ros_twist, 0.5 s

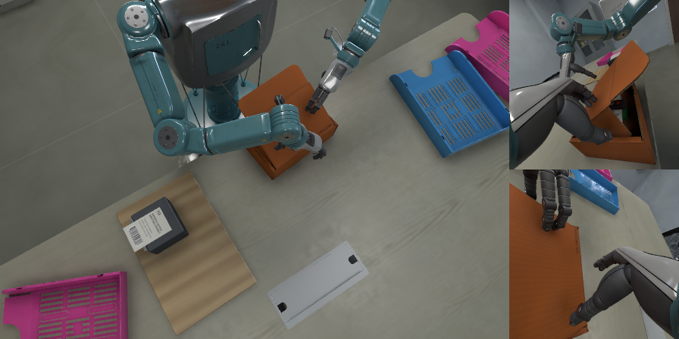R 553 -32 872, -20 -16 -97, 57 78 -25, 96, tips 15 -12 123, 21 103 125, 4 106 125. L 446 107 875, -4 -39 -92, -52 79 -31, 64, tips 15 -8 125, 21 -87 126, 4 -86 126. Base. Camera 791 -340 1744, -28 19 -94, 55 83 0

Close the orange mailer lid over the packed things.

right_twist: {linear: {x: 0.003, y: 0.002, z: -0.002}, angular: {x: -0.01, y: -0.01, z: 0.01}}
right_gripper: {position: 0.096}
right_thumb: {thumb_x: 0.000, thumb_y: 0.000, thumb_z: 0.000}
right_index: {index_x: 0.000, index_y: 0.000, index_z: 0.000}
right_middle: {middle_x: 0.000, middle_y: 0.000, middle_z: 0.000}
left_twist: {linear: {x: 0.000, y: 0.000, z: 0.000}, angular: {x: 0.00, y: 0.00, z: 0.00}}
left_gripper: {position: 0.062}
left_thumb: {thumb_x: 0.000, thumb_y: 0.000, thumb_z: 0.000}
left_index: {index_x: -0.001, index_y: 0.002, index_z: 0.000}
left_middle: {middle_x: 0.000, middle_y: 0.000, middle_z: 0.000}
cmd_vel: {linear: {x: 0.000, y: 0.000}, angular: {z: 0.000}}
